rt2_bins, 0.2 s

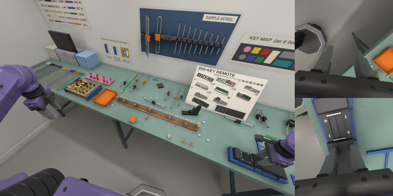R 422 -492 917, -1 0 -100, 98 -19 -1, 30. L 328 541 1091, 0 0 -100, 94 34 0, 50. Base. Head 14 46. Camera 127 21 1520, 68 17 -72, 25 -97 0

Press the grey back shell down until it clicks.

0 128 128 128 128 128 128 173 128 128 128 128 128 128 120 128 128 128 128 128
